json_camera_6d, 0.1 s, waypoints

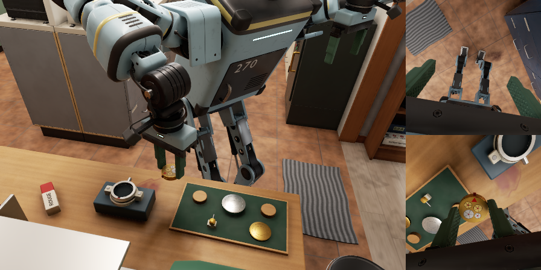R -73 74 674, -2 79 61, -82 -36 44, 43. L 391 -227 835, -3 79 62, -82 34 -47, 110. Base. Camera 600, 3 -79 -62
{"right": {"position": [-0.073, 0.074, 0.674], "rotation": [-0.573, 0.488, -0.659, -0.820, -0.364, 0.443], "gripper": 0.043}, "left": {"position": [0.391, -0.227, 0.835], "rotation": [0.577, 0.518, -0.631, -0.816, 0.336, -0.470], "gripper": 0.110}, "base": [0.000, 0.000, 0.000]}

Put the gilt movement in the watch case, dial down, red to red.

{"right": {"position": [-0.139, 0.079, 0.666], "rotation": [-0.097, 0.604, -0.791, -0.995, -0.083, 0.058], "gripper": 0.033}, "left": {"position": [0.392, -0.227, 0.835], "rotation": [0.577, 0.518, -0.631, -0.816, 0.336, -0.470], "gripper": 0.110}, "base": [0.000, 0.000, 0.000]}
